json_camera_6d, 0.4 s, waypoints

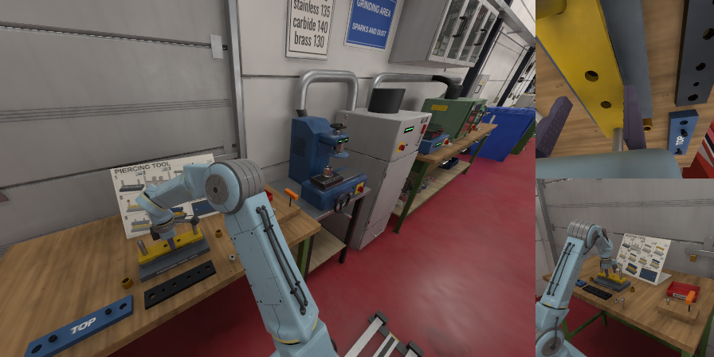R -337 235 630, 0 87 48, 55 41 -73, 63. Base. Camera 585, 0 -88 -48
{"arm": {"position": [-0.337, 0.235, 0.630], "rotation": [0.833, -0.265, 0.485, 0.553, 0.405, -0.728], "gripper": 0.063}, "base": [0.000, 0.000, 0.000]}

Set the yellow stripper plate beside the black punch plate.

{"arm": {"position": [-0.338, 0.249, 0.641], "rotation": [0.829, -0.267, 0.490, 0.559, 0.403, -0.725], "gripper": 0.063}, "base": [0.000, 0.000, 0.000]}
